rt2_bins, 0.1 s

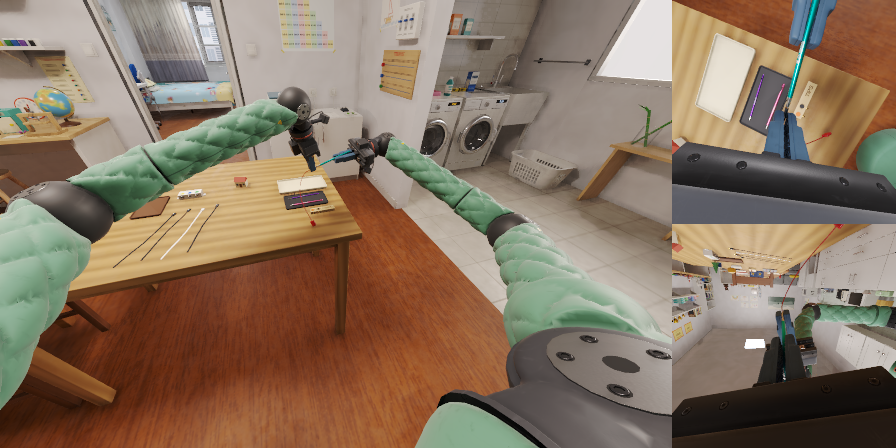R 830 -357 190, -5 100 -7, -96 -7 -28, 6. L 826 -262 178, 25 -25 -93, -97 -6 -24, 3. Camera 143 -41 487, 72 -33 -61, -41 -91 0

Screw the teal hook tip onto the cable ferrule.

0 128 128 128 128 134 127 219 128 128 128 128 128 128 254
